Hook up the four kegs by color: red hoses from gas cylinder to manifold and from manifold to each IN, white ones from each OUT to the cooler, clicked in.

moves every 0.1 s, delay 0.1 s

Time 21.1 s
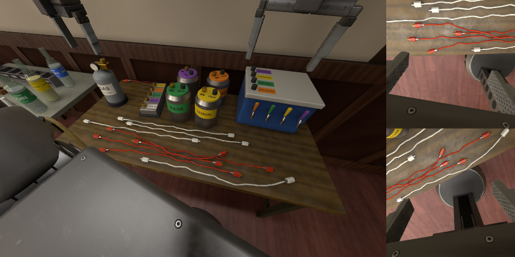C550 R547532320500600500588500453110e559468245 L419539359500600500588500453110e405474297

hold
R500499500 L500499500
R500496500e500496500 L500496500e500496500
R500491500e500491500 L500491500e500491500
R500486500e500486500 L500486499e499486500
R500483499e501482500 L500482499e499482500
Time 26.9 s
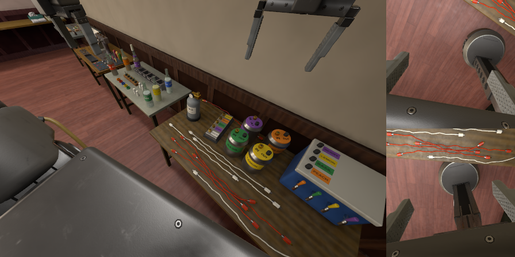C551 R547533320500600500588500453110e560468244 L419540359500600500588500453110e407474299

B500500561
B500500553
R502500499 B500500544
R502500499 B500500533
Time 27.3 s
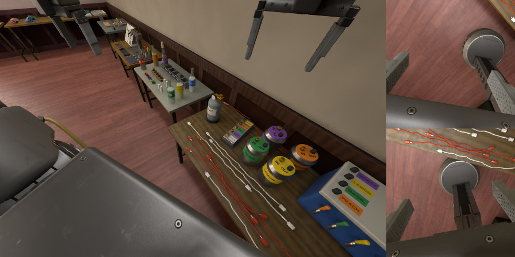C550 R547533321500600500588500453110e559468245 L419540359500600500588500453110e406474298

L502499500 B500500521
R502499499 L503499500 B500500509
R503500499 B505500502
L503500500 B516500500
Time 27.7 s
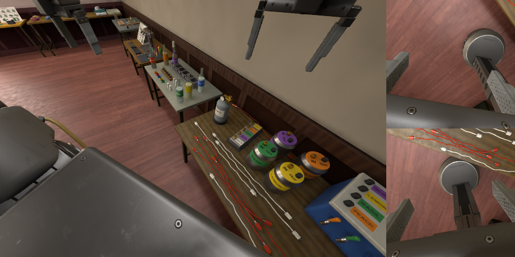C550 R547532320500600500588500453110e559468245 L419540359500600500588500453110e405474296

B529500499
B540500500
B550500500
R503502507 B559500500
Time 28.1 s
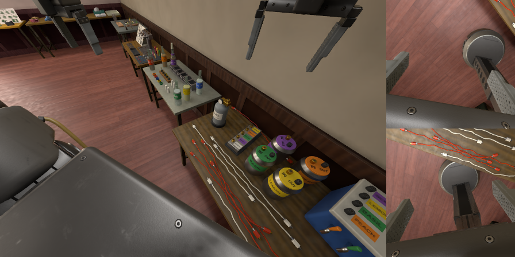C550 R547532320500600501588500453110e558468244 L419539359500600501588500453110e404474296

B564500500
L501499500 B568500500
B566500500
B566500500
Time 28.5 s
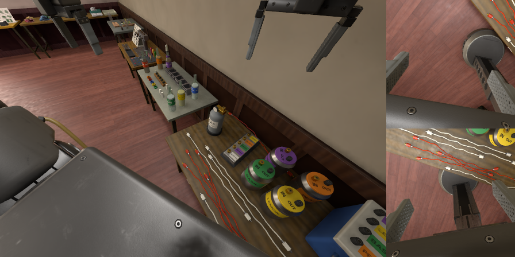C551 R547533320500600500588500453110e557468242 L419540359500600500588500453110e403474293

B561500500
B554500500
B546500500
B535500500
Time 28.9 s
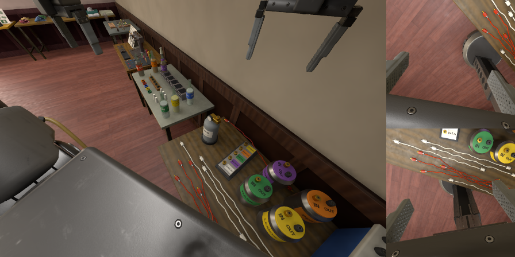C551 R547533320500600500588500453110e557467242 L419540359500600500588500453110e403474293

B523500500
hold
B502500496
B499500488
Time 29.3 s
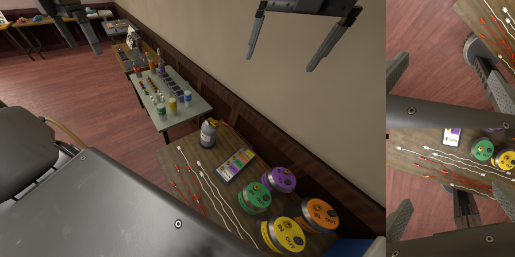C551 R547533320500600500588500453110e558467244 L419540359500600500588500453110e404474295

B500500478
B500500468
L505501504 B500500459
B500500450
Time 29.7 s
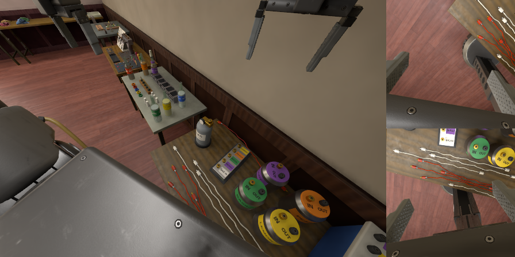C550 R547532320500600500588500453110e559468247 L419539359500600500588500453110e404474296

R503500499 L503499500 B500500442
B500500435
B500500429
L501499499 B500500425
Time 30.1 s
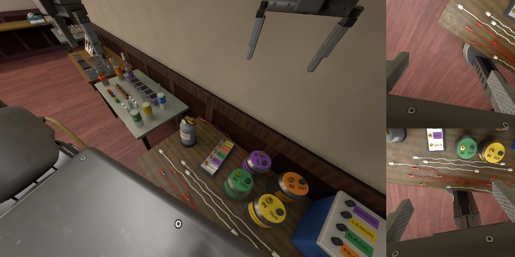C551 R547533320500600500588500453110e559468247 L420539359500600500588500453110e403474294

B500500421
B500500417
B500500416
B500500414
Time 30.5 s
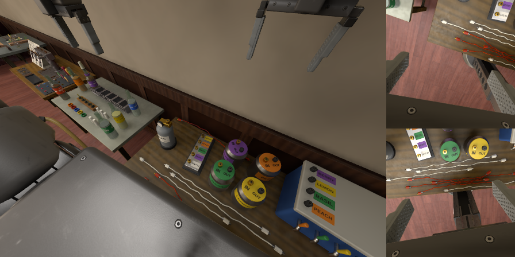C551 R547533320500600500588500453110e558467246 L420540360500600500588500453110e403474294

L501499498 B500500415
B500500416
B500500420
B500500423
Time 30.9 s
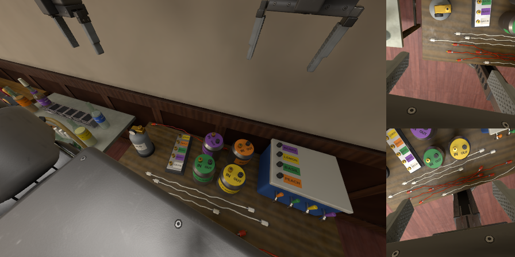C550 R547533320500600500588500453110e559467245 L420539360500600500588500453110e405474297

B500500427
L499500499 B500500435
B500500442
B500500448
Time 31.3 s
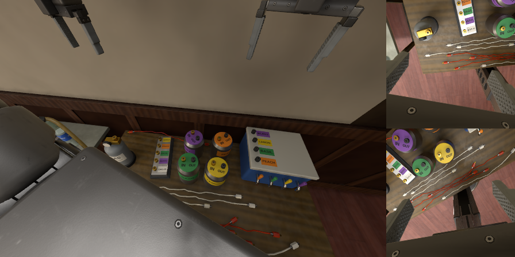C551 R547533320500600500588500453110e558467246 L420540360500600500588500453110e403474295

B500500456
L499500499 B500500466
B500500476
R498500500 L498500499 B500500484
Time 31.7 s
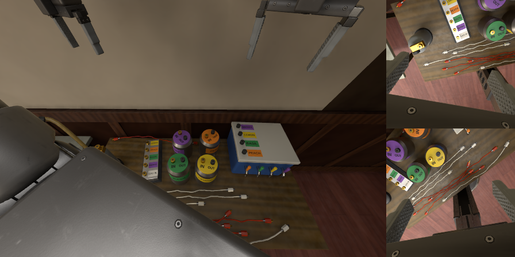C550 R547533320500600500588500453110e558467246 L420539359500600500588500453110e404474296

R497500500 L497500499
R498500500
hold
hold
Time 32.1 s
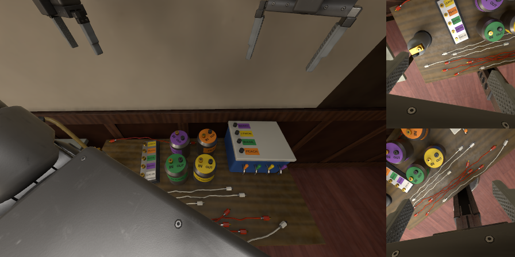C550 R547533320500600500588500453110e559468245 L419540359500600500588500453110e405474297

hold
hold
L501510503501501499460
L501523507502502497460
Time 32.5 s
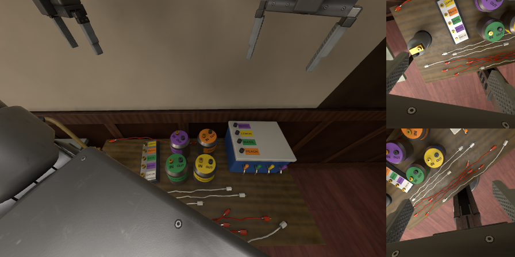C551 R547533320500600500588500453110e559468245 L419540359500600500588500453110e405474297

L501539513503504494460
L501549516505505493500
L502556517506506492460
L504556514506506492460
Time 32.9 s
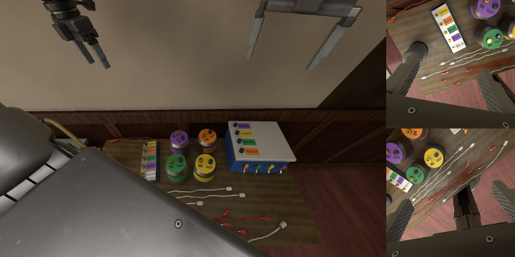C550 R547533320500600500588500453110e559468245 L420556364507600505585496448073e393483301

L507556511506505492469
L508555508506505492500
L509555505506505493500
L509556504506505493500
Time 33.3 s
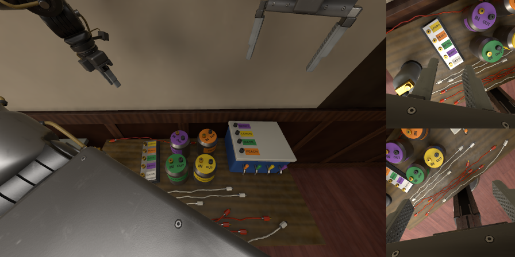C550 R547533320500600500588500453110e559468245 L422578369519598511580491441035e379501306

L510557504505505493500
L510556504505504493500
L512556503505504494500e485548507
L514554502506504494500e489545506
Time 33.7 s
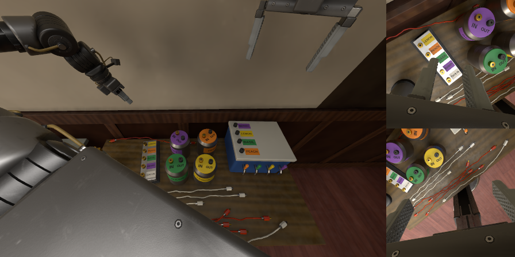C551 R547533320500600500588500453110e559468245 L426601370529594517575488436035e370521310

L516554501505505495500e492543507
L517554502505505495500e495543508
L517555502505504495500
L517554503505504496500
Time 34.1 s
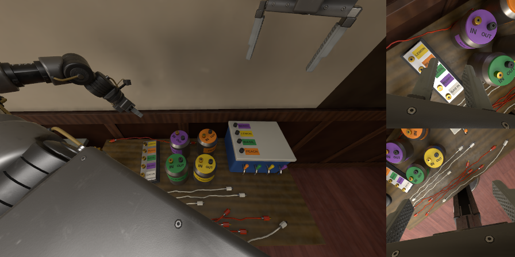C550 R547533320500600500588500453110e559468245 L432622371537591521570487430035e366539314

L517554503504504497500
L518554504504505497500
L517554506504504498500
L517554508503505499500
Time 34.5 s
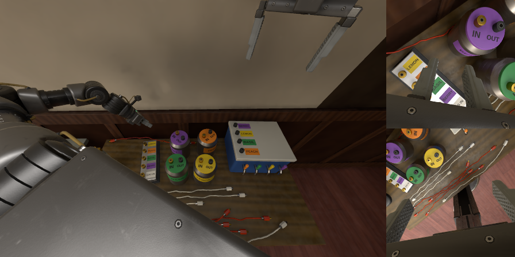C551 R547533320500600500588500453110e559468245 L439644373543587523565488425035e367559316

L516554510503505500500
L514553512503505501500
L513554514502505502500
L513554517501506502500
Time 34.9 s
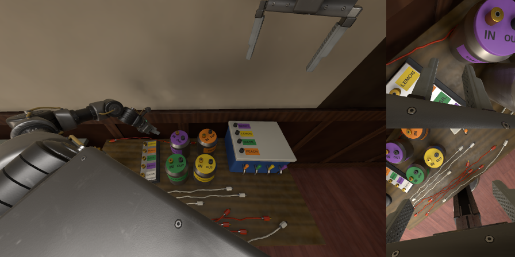C551 R547533320500600500588500453110e559468245 L445666377544587523559491420035e374583317

L512553518501506503500
L511552519501506504500
L511552520501506505500
L512552521501506506500
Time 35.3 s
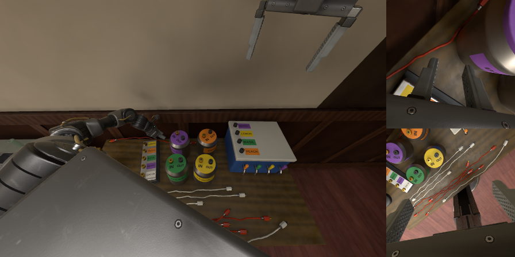C551 R547533320500600500588500453110e559468245 L450684383543588520553493416035e387600322

L513552520501506506500
L513550520501506506500
L510540515501505506500
L507526511501503505500
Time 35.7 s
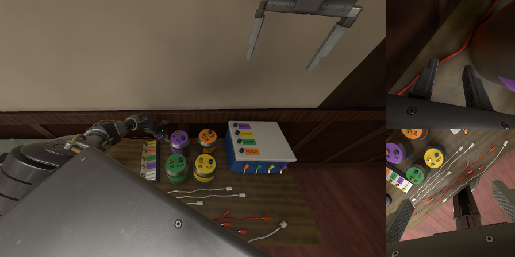C551 R547533320500600500588500453110e559468245 L456707392538591517545498411035e409610329

L502513505501502503500
L500504502
hold
hold
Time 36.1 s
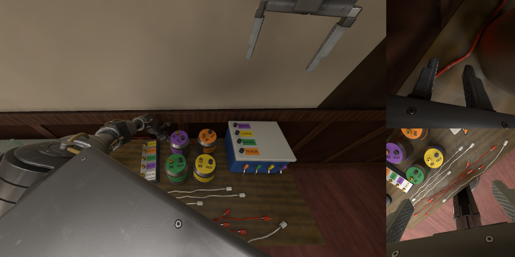C550 R547533320500600500588500453110e559468245 L457712394535592517542500409035e419612333

hold
L499507499500504500500
L499513498500509500500
L500516497500509500500
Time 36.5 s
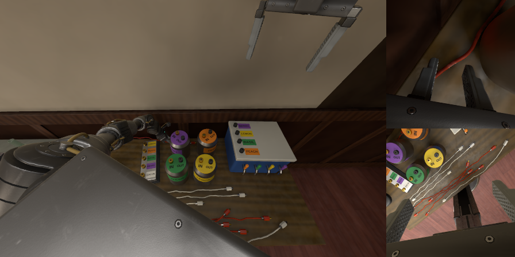C550 R547533320500600500588500453110e559468245 L456714393536592515539500408035e421612334

L499514499500506500500e541499510
L498514499500503501500e537502505
L498510502501503501500e530505500
L499509501e517508496
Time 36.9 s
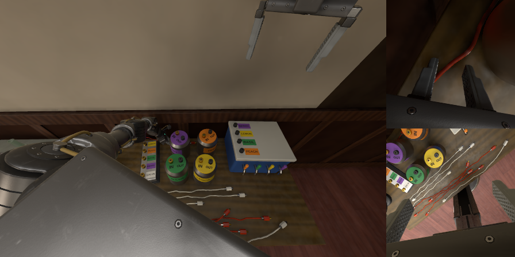C551 R547533320500600500588500453110e559468245 L456720393537592512532500405035e436612337

L500508501e507507495
L500506500
hold
hold
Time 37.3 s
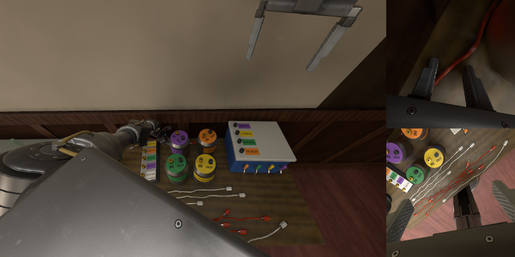C550 R547533320500600500588500453110e559468245 L456722393537592512531501405035e441615336

L500500499500500500472
hold
hold
hold
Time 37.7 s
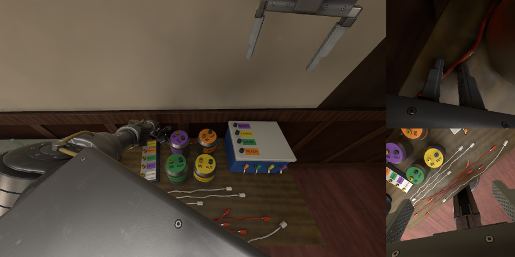C550 R547533320500600500588500453110e559468245 L456722393537592512531501405014e440615336

hold
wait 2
L501500500500500500497
hold
hold
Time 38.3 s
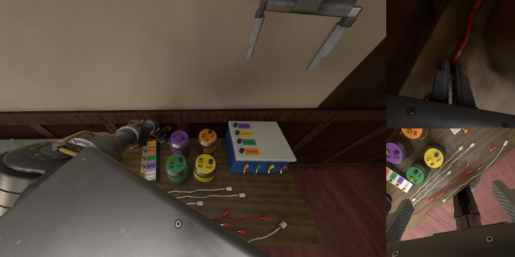C550 R547533320500600500588500453110e559468245 L456722393537592512531501405006e440615336

L500500499500500500507
hold
hold
R500505497498503501500 L497493498499501498500
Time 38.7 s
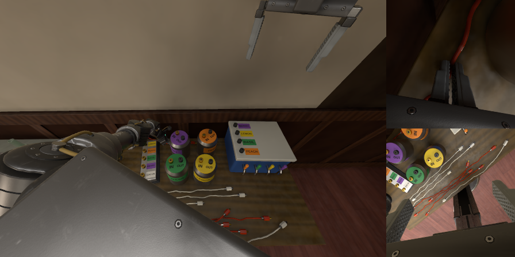C551 R547533320500600500588500453110e559468245 L456722393537592513530501405006e440615336

R501510494496507502500 L493486496498503496500
R501517490493511504500 L490474494499505494500
R500521488491514505500 L489466491500506493500
R499524487489516506500 L488457492500506494500
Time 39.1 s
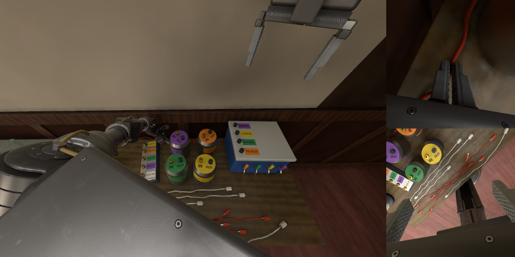C551 R547537318496600494582500443110e562468246 L453716391542590510526498404006e430611337

R498523487489516506500 L489457491500505495500
R499524488489516505500 L491456494501505496500
R500524490489516505500 L491458495501504496500
R498524491489516505500 L490458497500504496500
